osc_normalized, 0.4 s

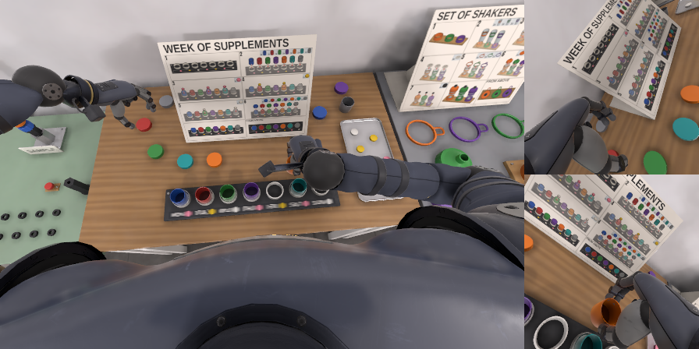R 351 -121 110, 0 0 -100, 100 -5 0, 38, tips 14 19 124, 24 71 125, 6 71 125, -10 43 56, -22 41 51. L 520 300 153, 0 0 -100, -77 64 0, 58, tips 15 -10 124, 24 -83 126, 6 -83 125, -10 -40 66, -21 -39 60. Base. Head -6 69. Camera 106 -6 674, 36 -4 -93, -10 -100 0

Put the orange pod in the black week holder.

[-0.262, 0.315, -0.175, 0.000, 0.000, 0.000, 0.53, 0.002, -0.001, 0.006, 0.000, 0.000, 0.000, 0.000, 0.000, 0.000, 0.000, 0.000, 0.000, 0.000, 0.000, 0.000, 0.000, 0.000, 0.000, 0.000, 0.000, 0.000, -0.21, 0.000, 0.000, 0.000, 0.000, 0.000, 0.000, 0.000, 0.000, 0.000, 0.000, 0.000, 0.000, 0.000, 0.000, 0.000, 0.000, 0.000, 0.000, 0.000, 0.000]
